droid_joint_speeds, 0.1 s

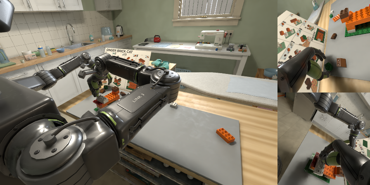R joints 91 14 -84 100 88 -58 7, 400 125 129, 0 2 -100, 17 98 2, 0, tips 15 43 125, 24 51 126, 6 53 125, -10 40 66, -21 39 60. L joints 71 36 -47 47 90 -80 -59, 627 297 57, 1 -3 -100, -48 88 -3, 45, tips 15 -17 125, 24 -77 125, 7 -77 125, -10 -40 66, -21 -39 60. Torso joints 374. Base. Camera 0 -407 490, 72 47 -51, 52 -86 -6

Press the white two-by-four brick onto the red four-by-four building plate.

[0.00, 0.03, 0.01, 0.00, 0.02, -0.01, -0.03, 0.85, -0.005, -0.186, 0.025, 0.015, 0.161, 0.017, 0.000, 0.152, 0.014, 0.000, 0.000, 0.000, 0.000, 0.000, 0.000, 0.00, 0.00, 0.00, 0.00, 0.00, 0.00, 0.00, 0.53, 0.000, 0.000, 0.000, 0.000, 0.000, 0.000, 0.000, 0.000, 0.000, 0.000, 0.000, 0.000, 0.000, 0.000, 0.000, 0.000, 0.000, 0.000, 0.00]
